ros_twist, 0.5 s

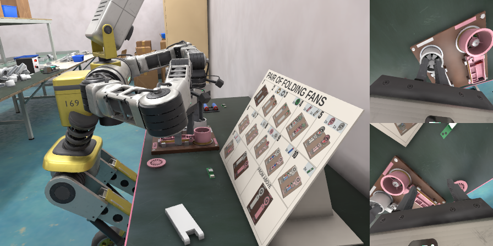R 284 -185 822, 0 0 -100, -53 -85 0, 76. L 355 -5 818, 0 0 -100, -64 -77 0, 18. Base. Camera 221 -1014 1155, 8 94 -33, 99 -10 -5

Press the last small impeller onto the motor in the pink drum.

right_twist: {linear: {x: 0.000, y: 0.000, z: 0.000}, angular: {x: 0.00, y: 0.00, z: 0.00}}
right_gripper: {position: 0.076}
left_twist: {linear: {x: 0.021, y: 0.128, z: 0.036}, angular: {x: 0.00, y: 0.00, z: 0.31}}
left_gripper: {position: 0.032}
cmd_vel: {linear: {x: 0.000, y: 0.000}, angular: {z: 0.000}}
